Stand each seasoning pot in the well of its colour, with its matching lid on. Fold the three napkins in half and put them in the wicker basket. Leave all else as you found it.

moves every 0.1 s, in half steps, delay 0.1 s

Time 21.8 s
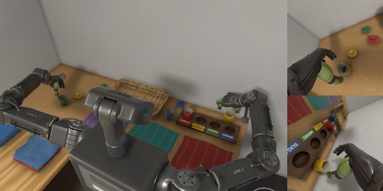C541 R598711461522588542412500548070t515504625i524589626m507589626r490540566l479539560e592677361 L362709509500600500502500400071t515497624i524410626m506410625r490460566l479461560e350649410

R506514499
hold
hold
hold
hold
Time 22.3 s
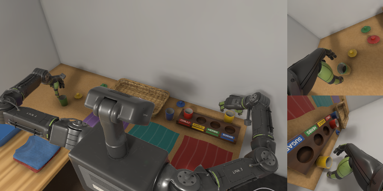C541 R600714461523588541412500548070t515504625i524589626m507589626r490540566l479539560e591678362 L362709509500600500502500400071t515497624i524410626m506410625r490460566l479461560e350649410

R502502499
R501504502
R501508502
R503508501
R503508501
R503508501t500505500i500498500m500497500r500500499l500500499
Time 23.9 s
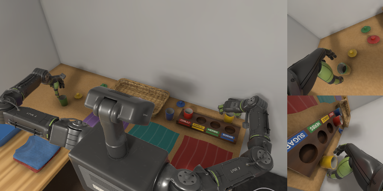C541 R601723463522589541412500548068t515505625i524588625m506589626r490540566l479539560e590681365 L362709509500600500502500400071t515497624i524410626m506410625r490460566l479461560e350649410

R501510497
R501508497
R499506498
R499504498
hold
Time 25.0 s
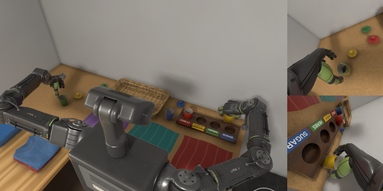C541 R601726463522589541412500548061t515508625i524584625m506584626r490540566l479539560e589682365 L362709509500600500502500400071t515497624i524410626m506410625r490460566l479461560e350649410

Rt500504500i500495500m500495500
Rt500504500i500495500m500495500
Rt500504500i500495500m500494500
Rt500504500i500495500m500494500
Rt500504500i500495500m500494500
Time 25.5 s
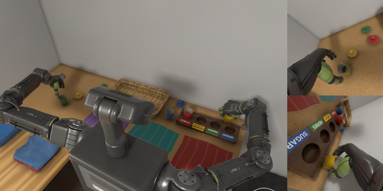C541 R601726463522589541412500548048t515514625i524577626m506577626r490540566l479539560e589682365 L362709509500600500502500400071t515497624i524410626m506410625r490460566l479461560e350649410

Rt500501500i500499500m500499500
Rt500509499i500497499m500496498r500500499l500500499
Rt501519497i499493498m500492497r500500497l501500497
Rt501525495i499489498m500488496
R501498497r500500497
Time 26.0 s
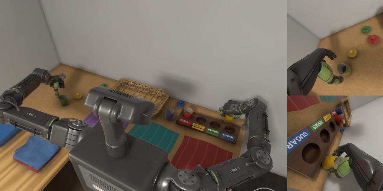C541 R601726463522589541412500548044t515515624i524574625m506574625r490540565l479539558e589682365 L362709509500600500502500400071t515497624i524410626m506410625r490460566l479461560e350649410

Rt502524495i499488498m499487496r500500497l501500497
Rr500500497
Rr500500497
Rt502524495r500500497l500500498
hold
Rr500501497l500500498
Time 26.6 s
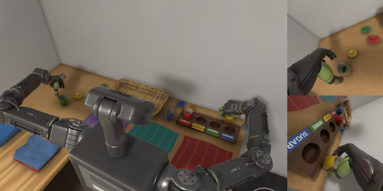C541 R601726463522589541412500548043t515516624i524573625m506574625r491540560l479539554e589682365 L362709509500600500502500400071t515497624i524410626m506410625r490460566l479461560e350649410

hold
R501494497
R501486497r499501499l500501499
R501472497503500501500
R498460496
R497452495r500501499l500501499
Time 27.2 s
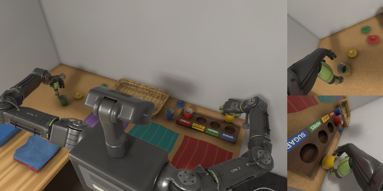C541 R601722463522588541412500548043t515516624i524573625m506574625r490541557l479540552e590681365 L362709509500600500502500400071t515497624i524410626m506410625r490460566l479461560e350649410

R493450495500502500500
R481458494500510500500
R469472494502520499500
R460486494502526499500
R453494493501528502500e512490476
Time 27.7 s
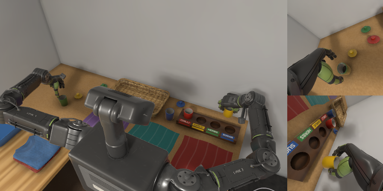C541 R596712462527588539418500557043t515516624i524573625m506574625r490542556l478541551e592677360 L362709509500600500502500400071t515497624i524410626m506410625r490460566l479461560e350649410

R451498492501528502500
R449498493501528502500
R450498495501528502500
R450496495501530502500
R452496494500530500500
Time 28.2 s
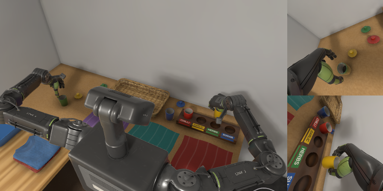C541 R583712461536588531435500576043t515516624i524573625m506574625r490542556l478541551e594675356 L362709509500600500502500400071t515497624i524410626m506410625r490460566l479461560e350649410

R450496495500530500500
R450496495501530502500
R452498494501530502500
R454500495500528500500e487498534
R457500496500528500500e487496534
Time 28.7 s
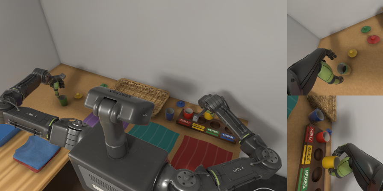C541 R569712459543588519459500591043t516516624i524573625m506574625r490542556l478541551e593675360 L362709509500600500502500400071t515497624i524410626m506410625r490460566l479461560e350649410

R464504496503522501500
R474512498502512499500
R486516499500506500500
R495514498
R499508498
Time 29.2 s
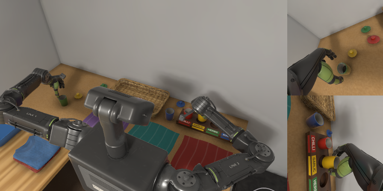C541 R562715459546588513472500596043t516516624i524573625m506574625r490542556l478541551e590676366 L362709509500600500502500400071t515497624i524410626m506410625r490460566l479461560e350649410

hold
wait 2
R501498497
R499502498t500524495i498487497m501488497r500501499l500501500
R496504497
R496506497
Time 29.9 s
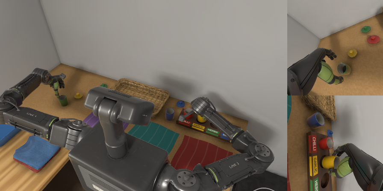C541 R562716459545588514472500596043t516516624i524573625m506574625r490542556l478541551e590677366 L362709509500600500502500400071t515497624i524410626m506410625r490460566l479461560e350649410

R499508498
R501508497
R501506497
R501506497
R502508499t503524495
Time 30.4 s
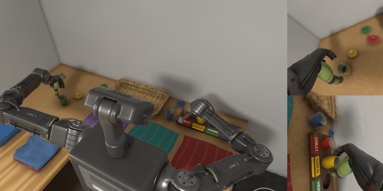C541 R561718459545588513472500596043t514516624i524573625m507574626r490543556l478542551e589678366 L362709509500600500502500400071t515497624i524410626m506410625r490460566l479461560e350649410

R502508499
R501506497
R501506497
R501506497
R501506497
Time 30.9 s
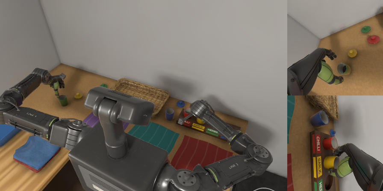C541 R561721459545588513472500596043t515516624i524573625m507574626r490543556l478542551e589680366 L362709509500600500502500400071t515497624i524410626m506410625r490460566l479461560e350649410

R501508497
R501508497
R501498497
hold
hold
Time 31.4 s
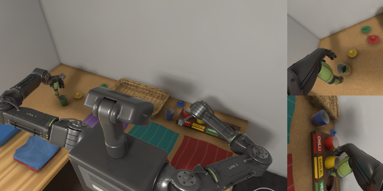C541 R561722459546588514472499596043t514516624i524573625m507574626r490543556l478542551e589680366 L362709508500600500502500400071t515497624i524410626m506410625r490460566l479461560e350649410

hold
hold
hold
Rt503522496i498489498m499488497
Rt501510499i499495499m500495499
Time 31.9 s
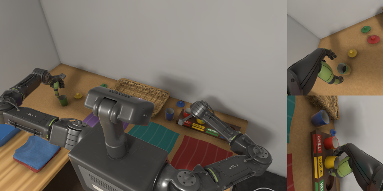C541 R561722459545588514472500596043t515516624i524573625m507574626r490543556l478542551e589680366 L362709509500600500502500400071t515497624i524410626m506410625r490460566l479461560e350649410

Rt500499500i500501500m500501500
Rt500497500i500503500m501503500
Rt500496500i500504500m500504500
Rt500492500i500510500m500510499r500499502l500499501
Rt500495500r500498506l501498505
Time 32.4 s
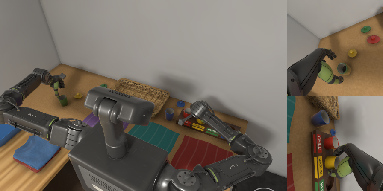C541 R561722459545588513472500596049t515513624i523576625m507577626r490543556l478542551e589680366 L362709509500600500502500400071t515497624i524410626m506410625r490460566l479461560e350649410

Rt500498500i500506500m500505499r500499505l500499504
Rr500499503l500499503
Rr500498503l500500502
Rr500498504
Ri501501500
Rl500500502
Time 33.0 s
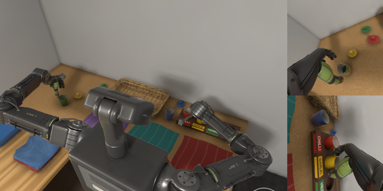C541 R562722459545588513472500596060t515509624i523584625m507585625r490539563l478540556e589680366 L362709509500600500502500400071t515497624i524410626m506410625r490460566l479461560e350649410

Rr500501501
R499492498r500501501
R499486498i500501500r500501501l501499502
R502470499i500501500
R502456499t500499500m499501500
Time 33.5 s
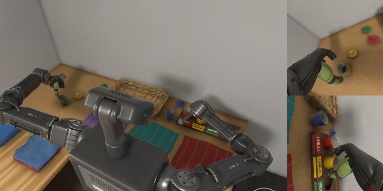C541 R561720459545588514472500596061t515509624i524585625m507585625r490540565l478540558e589680366 L362709509500600500502500400071t515497624i524410626m506410625r490460566l479461560e350649410

R496448500499502503500
R484446504498504505500i500501500
R472458508498510510500
R459478513500518516500t500499500i500501500m500501500
R453490518501522520500
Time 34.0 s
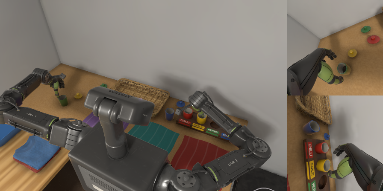C541 R557708460541591510478499597062t515508624i524586625m506586625r490540566l479539560e588674370 L362709508500600500502500400071t515497624i524410626m506410625r490460566l479461560e350649410

R451496519500520521500t500498500i500501500m500502500
R450496517500520521500e471500540
R448496517501520520500i500502500e472496537
R448496517501520520500e467502540
R449496518500520521500t501498500m500501500
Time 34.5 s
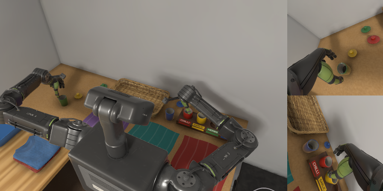C541 R542707466524597504498497600066t514506624i524587625m506587625r490540566l479539560e581675381 L362709509500600500502500400071t515497624i524410626m506410625r490460566l479461560e350649410

R450496517500522521500
R449496516501522520500i500501500m500502500
R451498515501520520500t500499500
R456502515500520521500
R464512513500514516500
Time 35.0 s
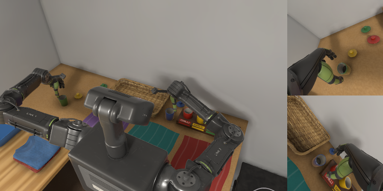C541 R527707471506600500518499598069t515505625i524589625m506589625r490540566l479539560e571677390 L362709509500600500502500400071t515497624i524410626m506410625r490460566l479461560e350649410

R472524508499508507500
R484526504501504502500
R494520501
R499510498
hold
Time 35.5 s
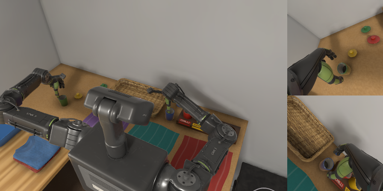C541 R522713473500600500524500597069t515505625i524589625m506589625r490540566l479539560e567681393 L362709509500600500502500400071t515497624i524410626m506410625r490460566l479461560e350649410

hold
R499498498
R499500498
R501502497
R500506496
R498508496
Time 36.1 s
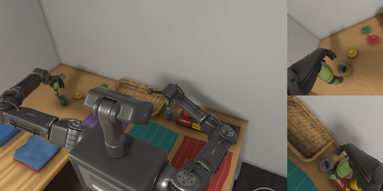C541 R522714473500600500524500597069t515505625i524589625m506589625r490540566l479539560e567682393 L362709509500600500502500400071t515497624i524410626m506410625r490460566l479461560e350649410

R498510496
R498510496m500499500
R498510496500498500500
R501508497
R501508497
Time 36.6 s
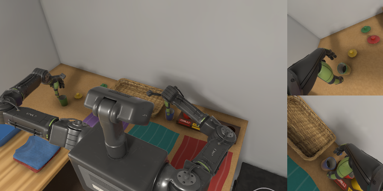C541 R521717473500600500524500597069t515504625i524589625m506589625r490540566l479539560e566684393 L362709509500600500502500400071t515497624i524410626m506410625r490460566l479461560e350649410

R501508497t500501500
R498510496501500502500
R499510498e500500500
R501510497
R503508496
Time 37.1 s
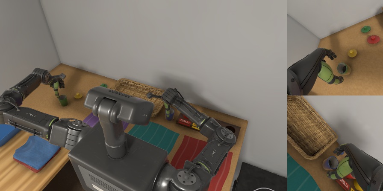C541 R521720473500600500523500597068t515505625i524589625m506589625r490540566l479539560e567685392 L362709509500600500502500400071t515497624i524410626m506410625r490460566l479461560e350649410

R501510497
R501510497
R501508497
R501508497
R502508499
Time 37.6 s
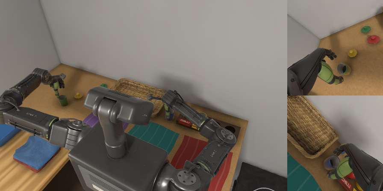C541 R521723472500600500523500597068t515505625i524589625m506589625r490540566l479539560e567686392 L362709509500600500502500400071t515497624i524410626m506410625r490460566l479461560e350649410

R502506499
R501504497
hold
hold
hold
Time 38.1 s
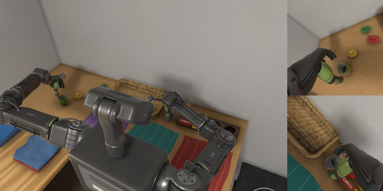C541 R521725472500600500523500597068t515505625i524589625m506589625r490540566l479539560e566687391 L362709509500600500502500400071t515497624i524410626m506410625r490460566l479461560e350649410

Rt500504500i500495500m500495500
hold
Rt500504500i500495500m500495500
Rt500504500i500495500m500495500
Rt500504500i500495500m500495500
Rt500504500i500495500m500495500
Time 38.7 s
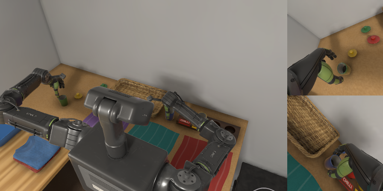C541 R521725472500600500523500597057t515510625i524582625m506582625r490540566l479539560e567687391 L362709509500600500502500400071t515497624i524410626m506410625r490460566l479461560e350649410

Rt500504500i500495500m500495500
Rt499504500i500495500m500496500
Rt499504500i500495500m500495500
Rt500504500i500495500m500496500
Rt500499500i500495500m500501500
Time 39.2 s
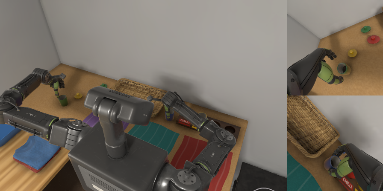C541 R521725472500600500523500597045t515515625i524575625m506576625r490540566l479539560e567687391 L362709509500600500502500400071t515497624i524410626m506410625r490460566l479461560e350649410

Rt500501500i500499500m501500500
Rt501510499i499497499m500496499r500500499l500500499
Rt501520497i499493498m500491498r500500497l500500498
Rt502525495i498489498m500489497l501500497
Rm500489497r500500497
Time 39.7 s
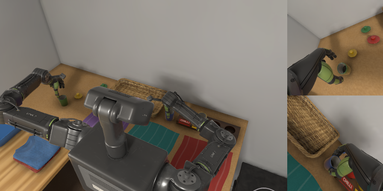C541 R521725472500600500523500597042t515517625i524573625m506575625r490540564l479539558e567687391 L362709509500600500502500400071t515497624i524410626m506410625r490460566l479461560e350649410

Rt501524495i499487498m500487497r500500497l501501497
Rt501523495i499487497
Rr500500497l500500498
Rr500500497l500500498
hold
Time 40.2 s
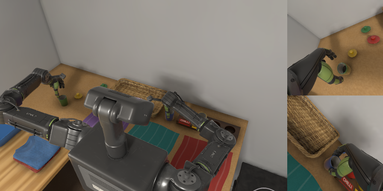C541 R521725472500600500523500597041t515517624i524572625m507574625r491540560l479539555e567687391 L362709509500600500502500400071t515497624i524410626m506410625r490460566l479461560e350649410

hold
R501490497t502524495r499501498l500501498
R501478497
R501460497
R499444498
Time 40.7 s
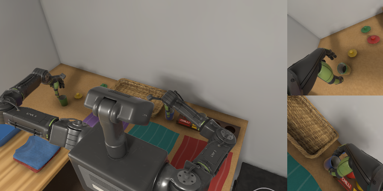C541 R521722472500600500523500597041t515517625i524572625m507574625r490541557l479541552e567686392 L362709509500600500502500400071t515497624i524410626m506410625r490460566l479461560e350649410

R501428497r500502499l500501499
R504424495
R520430487499502498500
R539444479e525468487
R558468474e540480469
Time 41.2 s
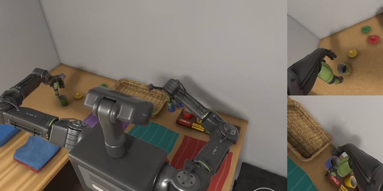C541 R522706471500600500524500597041t515517625i524572625m507574625r490543556l478542551e568678393 L362709509500600500502500400071t515497624i524410626m506410625r490460566l479461560e350649410

R570488470
R573496468
R573498468
R573498468
R573498468
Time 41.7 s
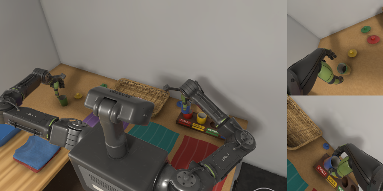C541 R543702463501600500524500597041t515517625i524572625m507574625r490543556l478542551e579677382 L362709509500600500502500400071t515497624i524410626m506410625r490460566l479461560e350649410

R573498468
R573498468
R573498468
R573498468e528494447
R573498468
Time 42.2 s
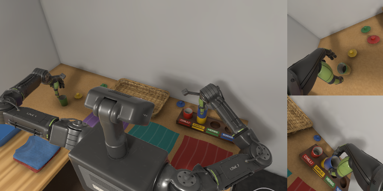C541 R562702455501600500524500597041t515517625i524572625m507574625r490543556l478542551e589678368 L362709509500600500502500400071t515497624i524410626m506410625r490460566l479461560e350649410

R573498468
R573498468
R573498468
R573498468
R572500469
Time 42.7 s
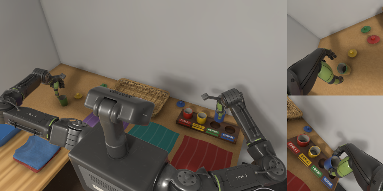C541 R582702446501600500524500597041t515517625i524572625m507574625r490543556l478542551e594677354 L362709509500600500502500400071t515497624i524410626m506410625r490460566l479461560e350649410

R566514472
R557530474
R533546485
R513552495
R502540499
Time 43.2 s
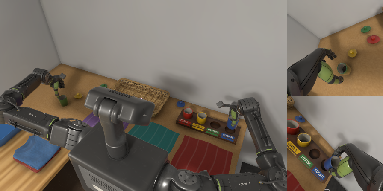C541 R596710441501600500524500597041t515517625i524572625m507574625r490543556l478542551e596679344 L362709508500600500502500400071t515497624i524410626m506410625r490460566l479461560e350649410

R500524500
hold
hold
R501498497
hold
hold
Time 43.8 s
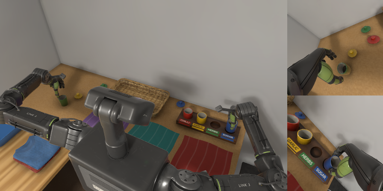C541 R596715441501600500524500597041t515517625i524572625m507574625r490543556l478542551e596682343 L362709509500600500502500400071t515497624i524410626m506410625r490460566l479461560e350649410

hold
R502498499
R503500501
R501502502
R501504502
R501506502
R502508499
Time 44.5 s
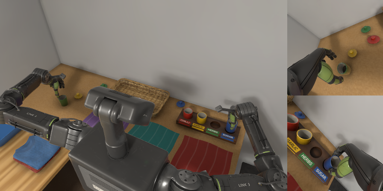C541 R596715442501600500524500597041t515517625i524572625m507574625r490543556l478542551e596682344 L362709509500600500502500400071t515497624i524410626m506410625r490460566l479461560e350649410

R501508497
R501508497
R501506497
R501506497
R502508499
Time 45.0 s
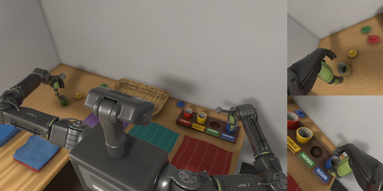C541 R596718442501600500524500597041t515517625i524572625m507574625r490543556l478542551e595683344 L362709509500600500502500400071t515497624i524410626m506410625r490460566l479461560e350649410

R502508499
R501508497e502496499
R501508497
R501506497
R502506499
